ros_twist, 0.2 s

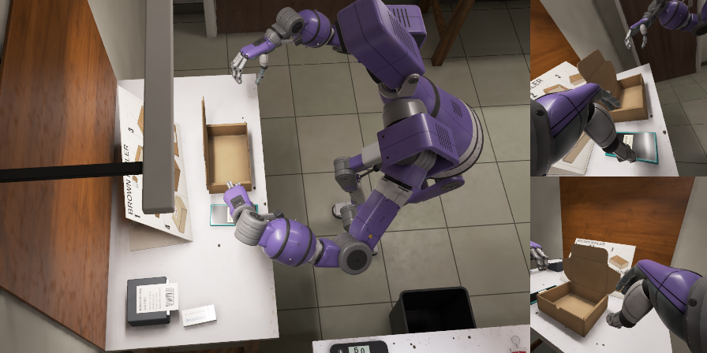R 482 -189 174, 25 56 -79, 92 12 38, 48, tips 15 16 124, 21 79 125, 4 79 126, -12 80 122. L 526 216 136, -8 -21 -97, -40 90 -16, 89, tips 15 5 124, 24 -99 125, 6 -99 125, -10 -40 66. Base. Camera 554 836 1614, -6 -43 -90, -100 8 3

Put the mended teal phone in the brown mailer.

right_twist: {linear: {x: 0.000, y: 0.000, z: 0.000}, angular: {x: 0.00, y: 0.00, z: 0.00}}
right_gripper: {position: 0.050}
right_thumb: {thumb_x: 0.000, thumb_y: 0.000, thumb_z: 0.000}
right_index: {index_x: 0.000, index_y: 0.000, index_z: 0.000}
right_middle: {middle_x: 0.000, middle_y: 0.000, middle_z: 0.000}
right_ring: {ring_x: 0.000, ring_y: 0.000, ring_z: 0.000}
left_twist: {linear: {x: 0.030, y: -0.019, z: -0.073}, angular: {x: 0.26, y: -0.18, z: -0.63}}
left_gripper: {position: 0.087}
left_thumb: {thumb_x: 0.000, thumb_y: 0.000, thumb_z: 0.000}
left_index: {index_x: 0.000, index_y: 0.005, index_z: 0.000}
left_middle: {middle_x: 0.000, middle_y: 0.000, middle_z: 0.000}
left_ring: {ring_x: 0.000, ring_y: 0.000, ring_z: 0.000}
cmd_vel: {linear: {x: 0.000, y: 0.000}, angular: {z: 0.00}}
